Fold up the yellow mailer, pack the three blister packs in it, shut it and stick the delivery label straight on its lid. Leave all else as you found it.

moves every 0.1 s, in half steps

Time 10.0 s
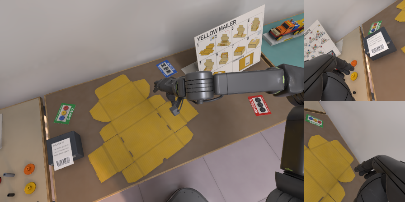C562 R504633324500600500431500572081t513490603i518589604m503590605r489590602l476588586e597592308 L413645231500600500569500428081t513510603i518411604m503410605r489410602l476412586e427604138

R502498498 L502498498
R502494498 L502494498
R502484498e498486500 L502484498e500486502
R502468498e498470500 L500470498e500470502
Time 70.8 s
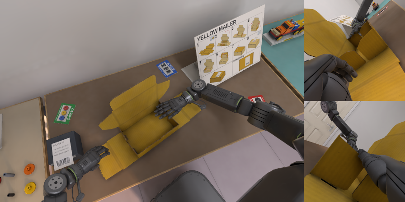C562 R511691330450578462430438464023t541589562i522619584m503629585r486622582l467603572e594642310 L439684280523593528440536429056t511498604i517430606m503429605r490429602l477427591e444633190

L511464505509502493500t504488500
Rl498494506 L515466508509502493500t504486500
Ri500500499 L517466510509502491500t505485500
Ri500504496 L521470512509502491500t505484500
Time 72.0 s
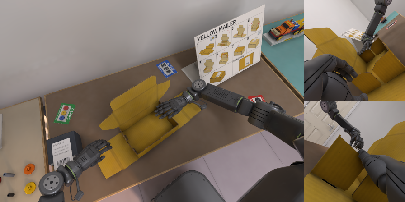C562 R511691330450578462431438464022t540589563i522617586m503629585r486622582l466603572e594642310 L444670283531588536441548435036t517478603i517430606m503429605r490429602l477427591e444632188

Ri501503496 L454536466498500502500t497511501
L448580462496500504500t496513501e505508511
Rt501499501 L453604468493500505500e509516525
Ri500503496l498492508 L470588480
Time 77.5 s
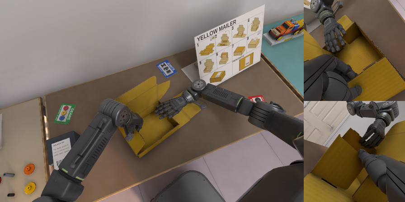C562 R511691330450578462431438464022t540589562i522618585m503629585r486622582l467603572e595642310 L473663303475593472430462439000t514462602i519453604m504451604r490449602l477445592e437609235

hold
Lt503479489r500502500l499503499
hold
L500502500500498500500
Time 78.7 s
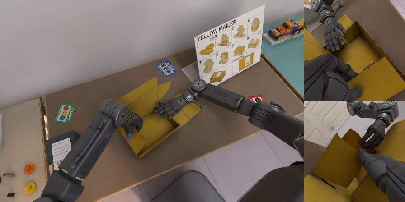C562 R511690330450578462431438463023t541589563i522618584m503629585r486622582l467604571e595642310 L473663302475593472431463438003t513465602i519450605m504449604r490447603l477443592e437609234

Ri500502497l497493506 Li500498500m500499500l499499500
Rl497494505 L500500500i501500500m500501500l500501500
Rl497493506 L488482484502500496500t500511501i500494500m500495500r500494500l500497500e484484480
Rl497494505 L472458463505500495500t500521502i499488501m500488501r500489499l500491500e467470454
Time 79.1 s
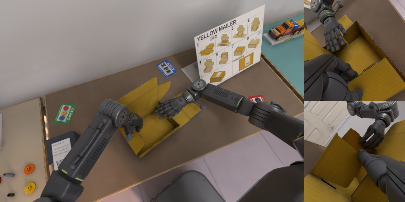C562 R511690330450578462431438463022t541589563i522618584m503629585r486622582l467604571e595642310 L472662302475593472430463438008t513469602i520448605m504447604r490444603l476442592e437609234

Rl497493506 L456448447512500487500t500528502i499482501m500486501r500489500l500486500
Rl497494505 L446456443517500478500t500520501i499484500m500485500r500487500l501487500
Rl497494505 L438474444524502471500t500510500m500489500r500491500
Rt501500500l497495504 L434490446526502469500
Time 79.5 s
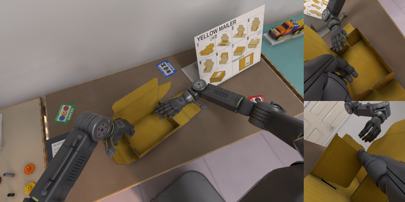C562 R511690330450578462431438463022t540589563i522618584m503629585r486622582l467603572e595642310 L464654293486597482427478436052t513494604i519429605m504430605r489430603l477426592e429605217

Rl497495504 L432500448526500469500i499498500
Rl497495504 L431504450526500469500
Rt501499501l497495504 L431508450526500469500
Rl497495503 L431512452526500469500
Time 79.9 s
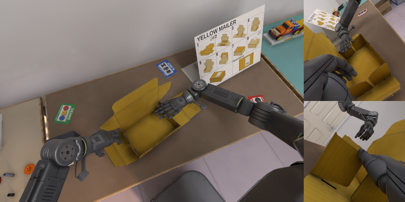C562 R511690330449578463431437463022t541589562i522618584m503629585r486622582l467603572e595642310 L453655284505600498425503434055t513494604i518427605m504427605r489427602l477426592e428606198

Rl497495503 L433522452526502469500
Rl497496502 L435532454528502469500
Rl497496502 L439544457528502471500
Rl497497501 L444552461526500471500
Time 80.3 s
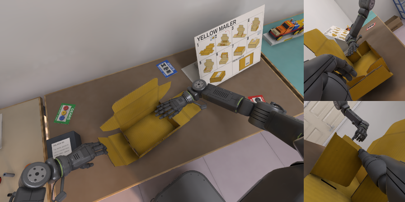C562 R511690330450578462431438464022t541589562i522618584m503629585r486622582l467604571e595642310 L441659276525596515427528438055t513494604i518427605m504427605r489427602l477426592e430609188

Rl498497501 L461544473521500478500e511524493
Rl498497501 L480526486512500487500
Rt501499502l498498500
Rl497498500
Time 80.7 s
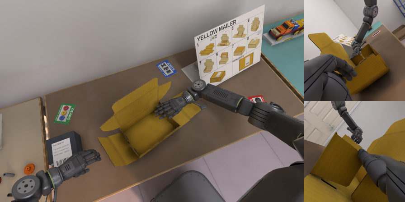C562 R511691330450578462431438464022t541589562i522619584m503629585r486622582l467605570e595642310 L436665272534591524431542441055t513494604i518427605m504427605r489427602l477426592e431612187

Rl497498500
Rt501498502l497498500
Rl497498500
R502514498496500496500t502498502i500500499l497498499
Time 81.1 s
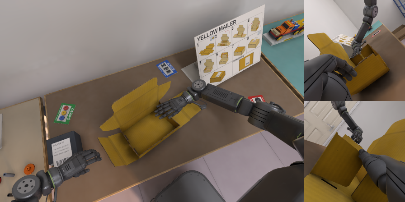C562 R511691330450578462431438464022t540589562i522619584m503629585r486622582l467606568e594642310 L436665272534591523431541441055t513494604i518427605m504427605r489427602l477426592e431612187

R500516498500500498500t502498502l497499499
R500516500504500502500
R500514500509500505500i500503496l499498500
R502512500509500505500t504498503r499499501l499498501e498500502
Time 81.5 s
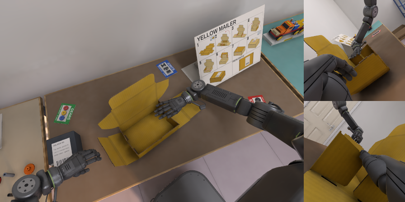C562 R510692330449578464432437463021t536590561i522617586m503629585r486623580l465605566e594642310 L436665272534591523431541441055t513494604i518427605m504427605r489427602l477426592e431612187

Rt505497503r499498502l500498502
Rl501499503
R504510496502500500500t507496504r499498502l502499503
Rt506497504r499498502l502499503
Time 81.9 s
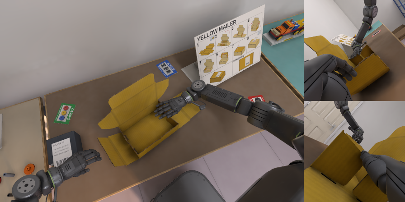C562 R510692331448578466432437461021t535590562i522618585m503629585r486622581l465604568e594642310 L436665272534591523431541441055t513494604i518427605m504427605r489427602l477426592e431612187

Rt507496504r499498503l502499503
R505512495500500498500t507497504r499499502l501499503
R505512495496500496500t508496503
R507514493493500493500t507496503
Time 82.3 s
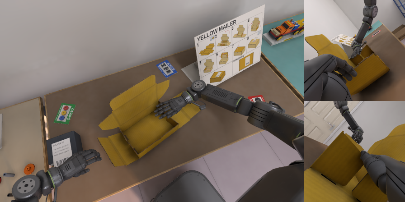C562 R510692331448578465432437462021t536590563i522618585m503629585r485622582l467606568e594642310 L436665272534591523431541441055t513494604i518427605m504427605r489427602l477426592e431612187

Rt505497503l500497504
R505514495t508496503r499499501l500496505 L502500502
Rt510496503l499496506
Rl499495506
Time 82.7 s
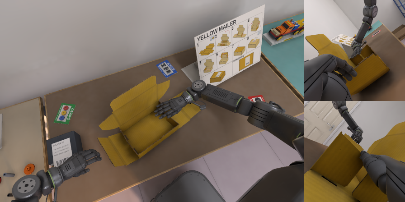C562 R511692330449578464431437463021t536590563i522618584m503629585r485621583l467606567e594641310 L436665272534591523431541441055t513494604i518427605m504427605r489427602l477426592e431612187

R502514496498498496500l499495507
Rt509496502
Rl498493508
Rt509496502r500500499
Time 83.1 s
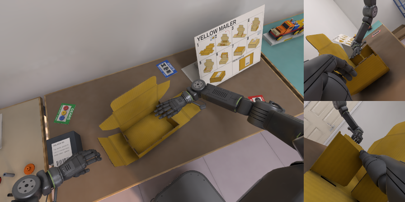C562 R510691330449578463432438462022t538589562i522618584m503629585r484621583l468606569e594641311 L436665272534591523431541441055t513494604i518427605m504427605r489427602l477426592e431612187

Rr501501499
R505518495t508497502l497493507 L507504505500500498500t500499500i500501500m500501500
Rt508496502l497493508 L524520517505500493500
Rt507497503l497492508 L543534527509502489500
